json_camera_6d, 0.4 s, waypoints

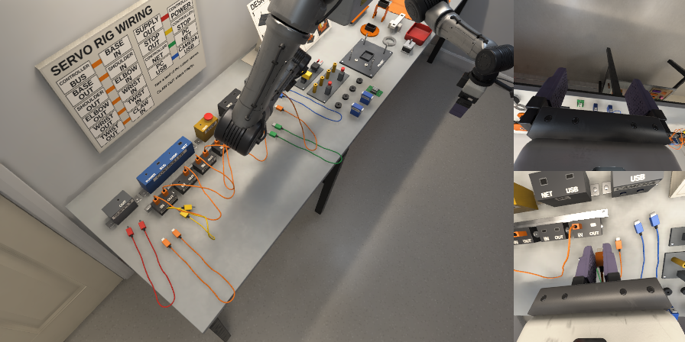R 53 -283 1151, -35 27 90, 57 -70 43, 15. L 665 -221 1082, 0 51 86, -62 68 -40, 94. Base. Camera 1760, 0 -51 -86
{"right": {"position": [0.053, -0.283, 1.151], "rotation": [-0.743, -0.663, -0.087, 0.572, -0.697, 0.432], "gripper": 0.015}, "left": {"position": [0.665, -0.221, 1.082], "rotation": [0.788, 0.527, -0.318, -0.616, 0.677, -0.404], "gripper": 0.094}, "base": [0.000, 0.000, 0.000]}

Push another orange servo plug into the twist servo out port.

{"right": {"position": [0.011, -0.302, 1.150], "rotation": [-0.799, -0.570, 0.192, 0.591, -0.685, 0.426], "gripper": 0.000}, "left": {"position": [0.664, -0.221, 1.082], "rotation": [0.788, 0.528, -0.318, -0.616, 0.677, -0.403], "gripper": 0.094}, "base": [0.000, 0.000, 0.000]}
